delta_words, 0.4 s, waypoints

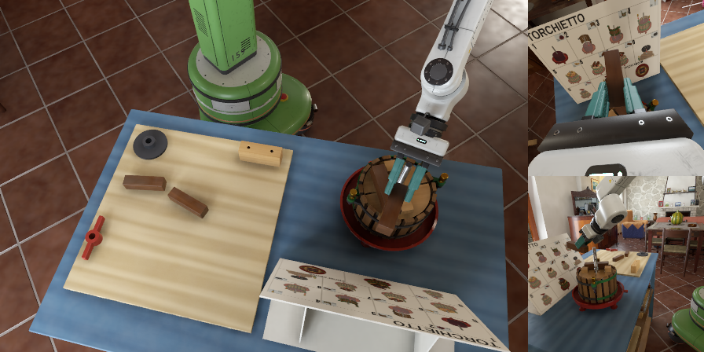R 228 753 359, -36 60 -72, -90 -1 44, 29. Base. Camera 1014, -5 88 47, 100 5 0

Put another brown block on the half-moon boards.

R right 94 down 21 away 16 tipaway 5 ccw 16 tipright 1 close 29 B500500500
